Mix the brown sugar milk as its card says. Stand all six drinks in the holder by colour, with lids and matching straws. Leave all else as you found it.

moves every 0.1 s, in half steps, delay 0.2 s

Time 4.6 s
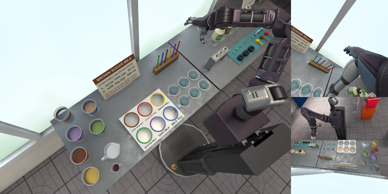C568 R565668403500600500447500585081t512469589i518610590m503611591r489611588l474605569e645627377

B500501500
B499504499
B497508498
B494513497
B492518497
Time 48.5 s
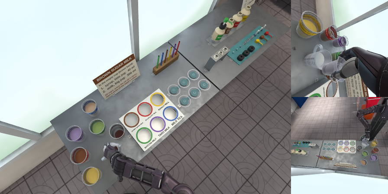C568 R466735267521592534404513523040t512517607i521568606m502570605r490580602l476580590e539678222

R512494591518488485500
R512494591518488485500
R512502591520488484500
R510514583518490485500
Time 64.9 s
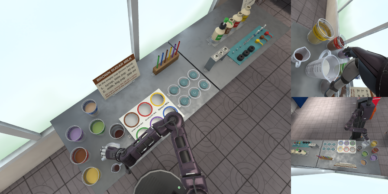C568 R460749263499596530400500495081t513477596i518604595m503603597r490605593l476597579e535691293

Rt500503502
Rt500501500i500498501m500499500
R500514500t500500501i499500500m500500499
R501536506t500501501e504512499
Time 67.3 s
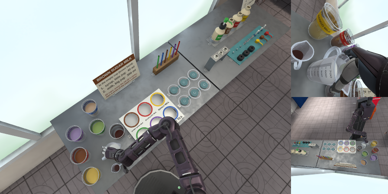C568 R458766266499595531400500497081t505489601i518585604m502586605r486584602l476597579e533700290

R501504496
Ri499487503
hold
hold
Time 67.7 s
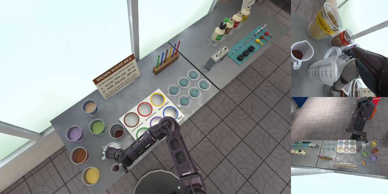C568 R458766266499595531400500497081t503488601i519586605m502587605r485584602l476597579e533700290

hold
hold
R501490496
R501474496
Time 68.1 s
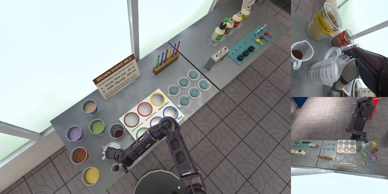C568 R458766266499595531400500497081t503487601i519587605m501586605r485584601l475597579e533701290

R498442498498498502500e504460510
R496418503497498505500e513448514
R492416510492494512500
R487436519487490520500
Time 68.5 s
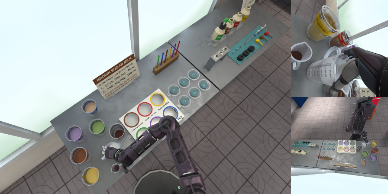C568 R458761266499595530400500497081t505487601i520587605m502586605r485584602l475597579e534697291

R484458525484488525500
R486478525484488525500
R486488523484488525500
R486494523484488525500
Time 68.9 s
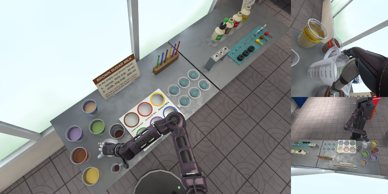C568 R455748269486597522401488491081t505487601i520587605m502586605r485584602l475597579e541691294

R486498523484488523500
R486500525486488523500
R486502523486488525500
R487502520486488523500
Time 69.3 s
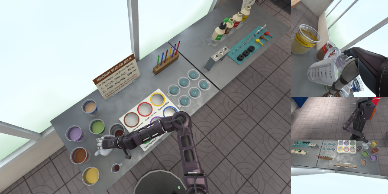C568 R451748274469595509406470486081t505487601i520586605m502586605r485584602l475597579e548693294

R492500512491492516500
hold
hold
hold
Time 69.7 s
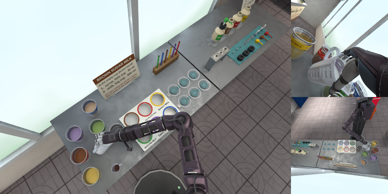C568 R448749278456590498412456482081t505487601i520586605m502586605r485584602l475597579e549695294

R502496498
R502496498498500502500
hold
hold
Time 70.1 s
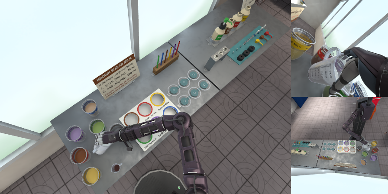C568 R448749278455589498412456482081t505486601i520586605m502586605r485584602l475597579e549695294

hold
hold
hold
hold
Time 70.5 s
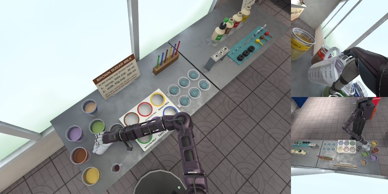C568 R448749278455589497412455482081t505486601i520586605m502586605r485584602l475597579e549695294

hold
hold
R504492501495500505500
R505488507490498510500
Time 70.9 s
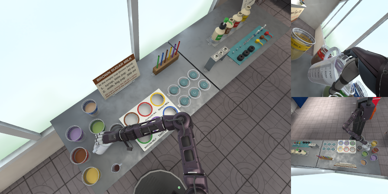C568 R448749278455589497412455482081t505486601i520586605m502586605r485584602l475597579e549695294

R508486511486498513500
R508486509484498513500
R507488507484498511500
R507488507484498513500
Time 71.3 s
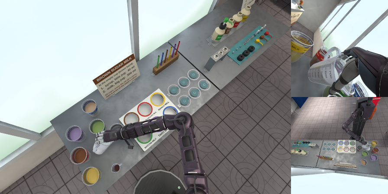C568 R449747280451587491415450484081t505486601i520586605m502586605r485584602l475597579e551695294

R507490507484500515500
R507494505485500517500
R507498503489500516500
R504498499490500514500
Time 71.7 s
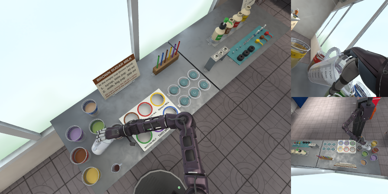C568 R450746281444581481420442489081t504486601i520586605m502586605r485584602l475597579e552695294

R504500499492500510500
R504498497493500509500
R504496499493500507500
R504494499495500507500
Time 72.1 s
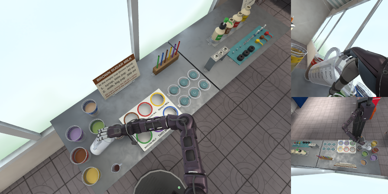C568 R450746282437574476425434494081t504486601i520586605m501586605r485584602l475597579e554699293

R504494497495500507500
R504494497495500507500
R504494499493500507500
R502492500493500507500
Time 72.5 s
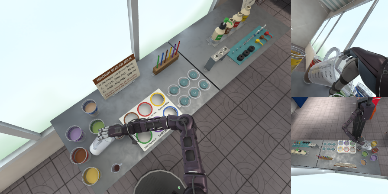C568 R451746282434570473428431496081t504486601i520586605m501586605r485584602l475597579e554701293

R504494499495500507500
R504494497495500509500
R504496499495500509500
R504496497495500507500
